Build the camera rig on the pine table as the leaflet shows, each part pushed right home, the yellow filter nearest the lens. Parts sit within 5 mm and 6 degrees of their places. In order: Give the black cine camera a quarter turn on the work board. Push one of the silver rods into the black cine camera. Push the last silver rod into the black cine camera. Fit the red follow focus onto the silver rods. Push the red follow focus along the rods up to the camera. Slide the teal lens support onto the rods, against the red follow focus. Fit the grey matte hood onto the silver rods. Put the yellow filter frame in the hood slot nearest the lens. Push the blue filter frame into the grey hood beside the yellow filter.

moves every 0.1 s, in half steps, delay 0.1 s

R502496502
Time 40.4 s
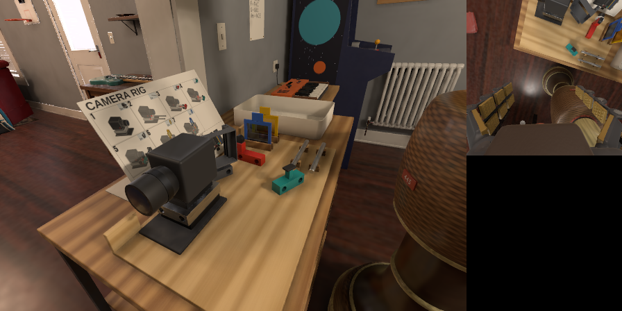C530 R546491318500600500516500599132e638390356

R499496504
R489498508500500500482
R468512516500504500500
R443532528500510500500
R424552536500530500500
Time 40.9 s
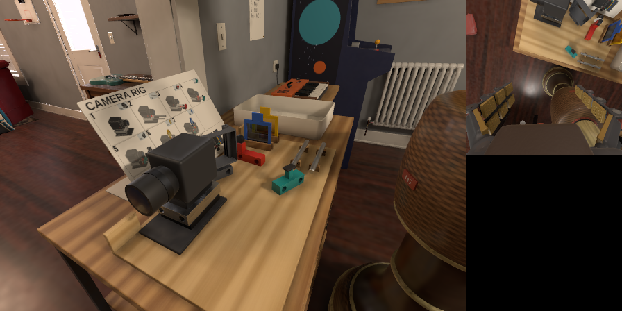C530 R539494321500600500520500598125e631391354

R414564539500556502500
R409570542500574502500
R403572545500584502500
R397572548501588504500
R393570548501590504500
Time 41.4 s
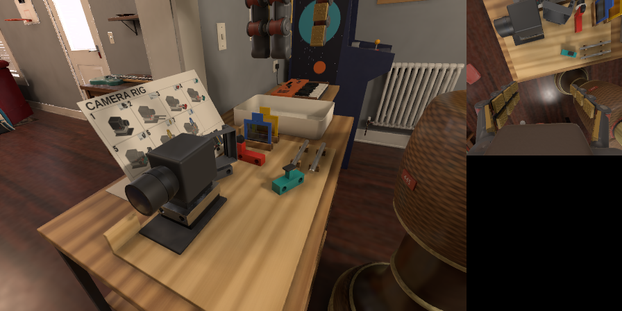C530 R515512330501600499571500570114e610396351

R391568549500590502500
R391568549500590502500
R395568548503588504500
R399568546503586504500
R410562540501578504500
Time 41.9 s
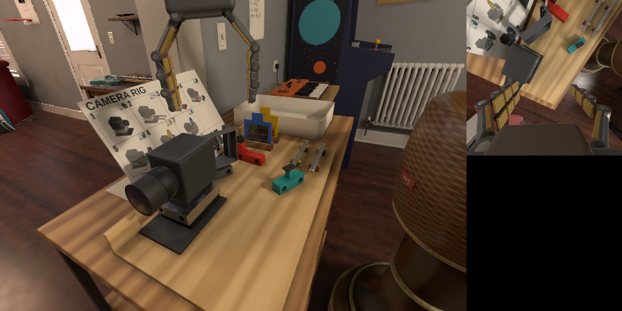C530 R485531342501600500600499495114e580412352

R426554534501564504500
R445542525501544504500
R462534517501526504500
R475524511501512504500
R489514506
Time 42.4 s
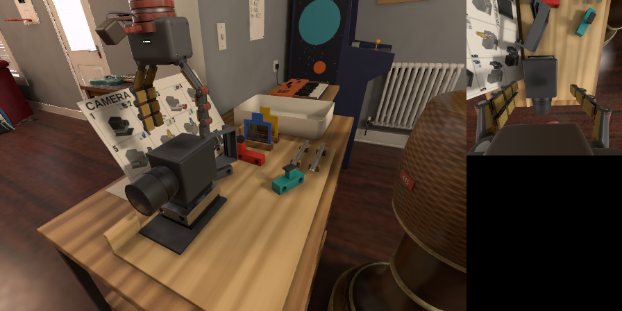C530 R468545349500600499588499452114e562429355

R496506503
R500500502500500502500
hold
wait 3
R504496501
R506492503
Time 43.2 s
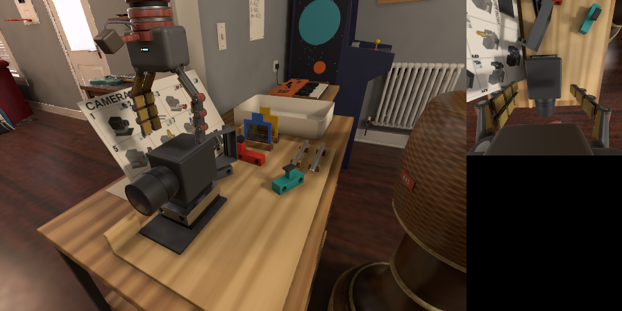C530 R467547349499600499587500451114e561430355

hold
hold
hold
hold
hold
hold
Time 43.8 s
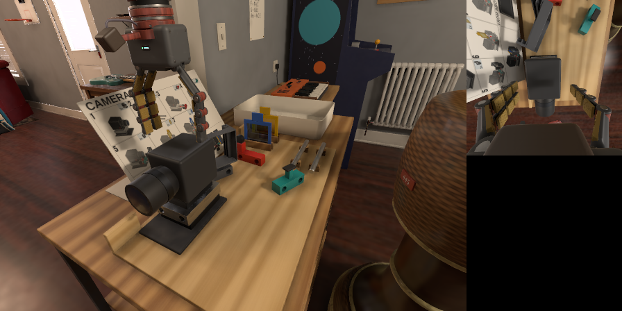C530 R467546350499600499587500451114e561429355

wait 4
R502506502
R502522502
R502548502502500500500
R500570502
R502576502
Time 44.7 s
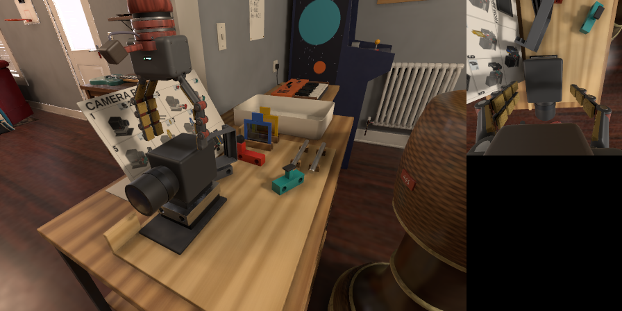C530 R467551350500600500587500451114e559432355

R504564501
R504538501
R504518501
hold
R504500501
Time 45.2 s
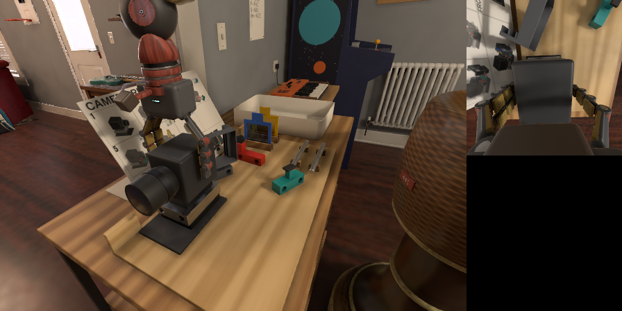C530 R466567350500600500587500451114e555439354

R502498502500502500464
hold
hold
hold
hold
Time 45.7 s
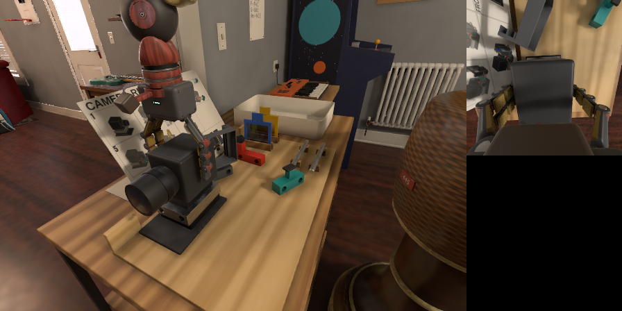C530 R467567350500600501587500451110e554440354

hold
hold
hold
hold
hold
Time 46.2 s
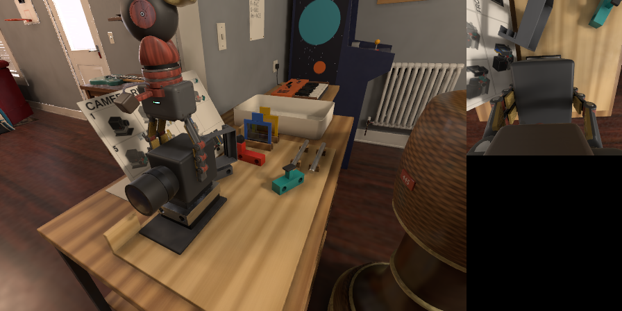C530 R467567350500600501587501451090e554439354

hold
hold
R504494501
R504490499500496500500
R506486499500488500500
R510484497500478500500
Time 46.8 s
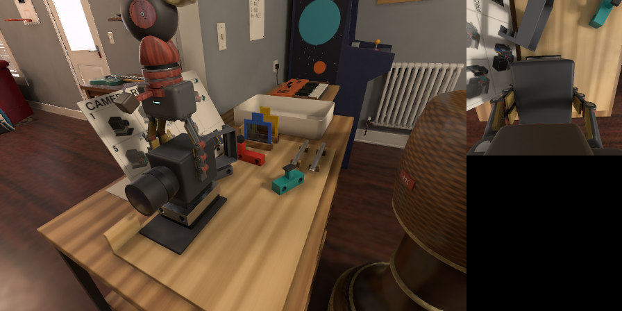C530 R467567350500600501587500451090e555439354

R513482492500460500500
R517482490500448502500
R519482491498442502500
R515480494498442502500
R512480498500442502500
